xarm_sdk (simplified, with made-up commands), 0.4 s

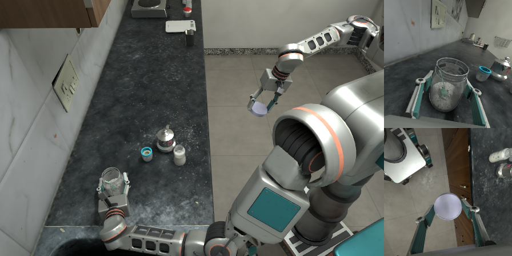R 432 98 191, 14 20 -97, 35 90 24, 76. L 450 756 50, 95 -17 -26, -17 -98 0, 79. Camera -219 725 986, 62 -29 -73, -43 -90 -1
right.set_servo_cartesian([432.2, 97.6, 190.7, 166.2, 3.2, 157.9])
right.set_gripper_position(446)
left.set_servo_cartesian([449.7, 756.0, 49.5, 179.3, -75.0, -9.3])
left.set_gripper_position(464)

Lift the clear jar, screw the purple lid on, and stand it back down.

right.set_servo_cartesian([432.1, 97.6, 190.8, 166.8, 5.2, 167.2])
right.set_gripper_position(389)
left.set_servo_cartesian([449.8, 747.2, 103.9, 179.7, -74.5, -11.7])
left.set_gripper_position(409)
